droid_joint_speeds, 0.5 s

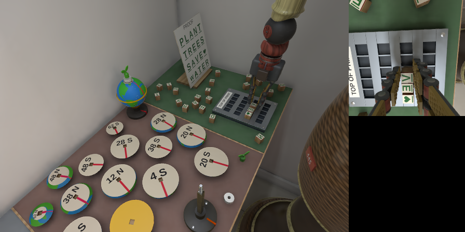R joints 47 18 55 100 14 4 -129, 305 -289 53, 4 -2 -100, -93 37 -4, 21. Torso joints 375. Base. Camera 438 338 602, 21 -66 -72, -97 -21 -8

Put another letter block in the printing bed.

[0.00, 0.03, 0.01, -0.03, 0.00, 0.00, 0.00, 0.73, 0.000, 0.000, 0.000, 0.000]
